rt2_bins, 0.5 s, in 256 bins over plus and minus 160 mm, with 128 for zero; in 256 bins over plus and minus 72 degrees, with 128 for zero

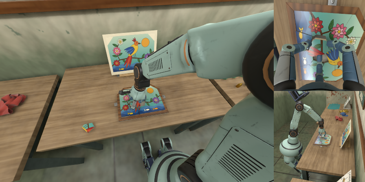R 326 161 44, 0 18 -98, 90 -44 -8, 45, tips 0 -32 146, 26 16 145, -26 15 145. Base. Head -10 55. Camera 50 198 561, 57 -10 -82, -17 -98 0

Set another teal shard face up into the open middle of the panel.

0 127 129 127 129 128 127 200 128 128 128 128 128 128 128 128 128 128 128 128 128 128
